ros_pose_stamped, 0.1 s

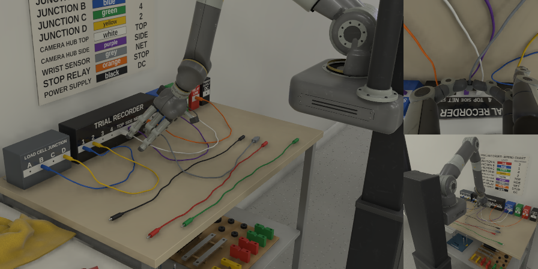R 658 79 65, 50 9 -86, -8 100 6, 9, tips 0 -19 158, 30 104 173, 0 13 161, -30 94 176. Base. Camera -388 1323 761, 52 -76 -40, -82 -58 3
pose: {position: {x: 0.6581, y: 0.0792, z: 0.0652}, orientation: {x: -0.029, y: 0.965, z: 0.039, w: 0.259}}
gripper: {position: 0.0092}
thumb: {thumb_x: 0.0000, thumb_y: -0.0191, thumb_z: 0.1582}
index: {index_x: 0.0303, index_y: 0.1039, index_z: 0.1728}
middle: {middle_x: 0.0000, middle_y: 0.0133, middle_z: 0.1606}
ring: {ring_x: -0.0303, ring_y: 0.0943, ring_z: 0.1764}
base: {forward: 0.0000, left: 0.0000, turn_left: 0.000}

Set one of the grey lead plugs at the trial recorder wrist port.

pose: {position: {x: 0.6890, y: 0.0512, z: 0.0591}, orientation: {x: -0.008, y: 0.964, z: 0.033, w: 0.264}}
gripper: {position: 0.0000}
thumb: {thumb_x: 0.0000, thumb_y: -0.0141, thumb_z: 0.1552}
index: {index_x: 0.0303, index_y: 0.1078, index_z: 0.1702}
middle: {middle_x: 0.0000, middle_y: 0.0063, middle_z: 0.1566}
ring: {ring_x: -0.0303, ring_y: 0.0942, ring_z: 0.1768}
base: {forward: 0.0001, left: 0.0000, turn_left: 0.000}
